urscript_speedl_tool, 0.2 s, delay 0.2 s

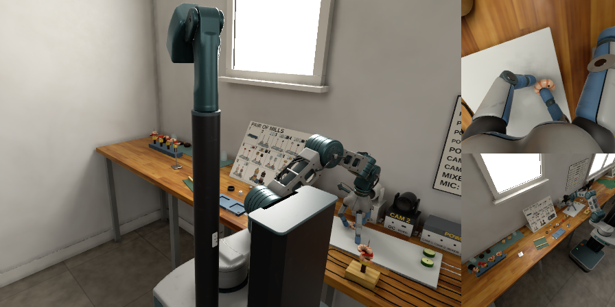R 530 678 1073, -3 99 13, 98 5 -20, 19, tips 0 -19 157, 124 0 138, 0 19 157, -124 0 138. Base. Camera 1558, 1 33 94, 100 -2 0

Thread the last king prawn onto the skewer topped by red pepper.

speedl(in_tool([0.000, 0.000, 0.000, 0.00, 0.00, 0.00]), a=5)
rq_move(239)
set_thumb([0.000, 0.000, 0.000])
set_index([0.000, 0.000, 0.000])
set_middle([0.000, 0.000, 0.000])
set_ring([0.000, 0.000, 0.000])
set_base([0.000, 0.000, 0.00])
